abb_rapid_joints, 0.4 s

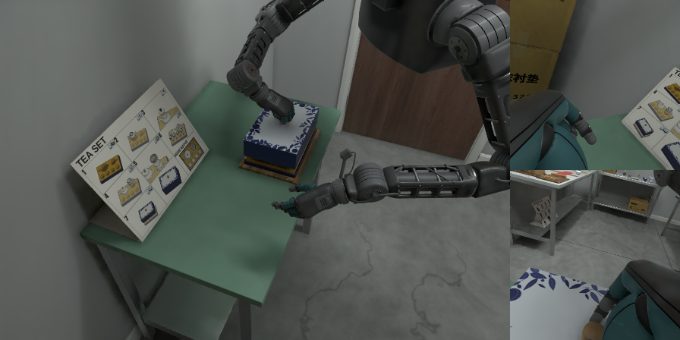R joints 37 35 -60 101 89 -98 -65, 315 -117 143, -27 -23 -93, -63 77 -1, 9, tips 14 30 124, 15 63 125, 7 45 63, -10 43 56. L joints -20 38 -7 119 34 -26 66, 476 215 175, 35 -76 -55, -91 -42 0, 35, tips 15 -12 124, 15 -81 125, 6 -43 74, -10 -40 66. Torso joints 474. Base. Camera 810 802 970, -27 -64 -72, -92 40 0
T_ROB_R: MoveAbsJ [36.5,35.5,-60.2,101.5,89.5,-98.4,-64.7], vmax, fine, tool0;
T_ROB_R: g_MoveTo 8.8;
T_ROB_R: Set_thumb [14.3,30.1,123.9];
T_ROB_R: Set_index [15.2,63.2,125.2];
T_ROB_R: Set_middle [6.6,44.6,63.3];
T_ROB_R: Set_ring [-10.2,42.7,55.9];
T_ROB_L: MoveAbsJ [-20.3,38.0,-6.6,119.3,34.0,-26.3,66.2], vmax, fine, tool0;
T_ROB_L: g_MoveTo 34.9;
T_ROB_L: Set_thumb [15.1,-12.3,124.2];
T_ROB_L: Set_index [15.4,-81.1,125.4];
T_ROB_L: Set_middle [6.5,-43.2,74.1];
T_ROB_L: Set_ring [-10.1,-40.2,66.0];
Set_torso [474.5];
Set_base [0.0,0.0,0.0];

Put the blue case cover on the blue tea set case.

T_ROB_R: MoveAbsJ [36.2,35.3,-60.4,100.7,88.8,-97.9,-65.4], vmax, fine, tool0;
T_ROB_R: g_MoveTo 0.0;
T_ROB_R: Set_thumb [17.7,60.9,111.1];
T_ROB_R: Set_index [20.5,35.0,112.3];
T_ROB_R: Set_middle [6.5,44.6,63.2];
T_ROB_R: Set_ring [-10.1,42.7,55.9];
T_ROB_L: g_MoveTo 35.2;
T_ROB_L: Set_thumb [15.3,-12.4,124.3];
T_ROB_L: Set_middle [6.5,-43.7,73.6];
T_ROB_L: Set_ring [-10.0,-40.2,65.4];
Set_base [-0.1,-0.2,0.0];
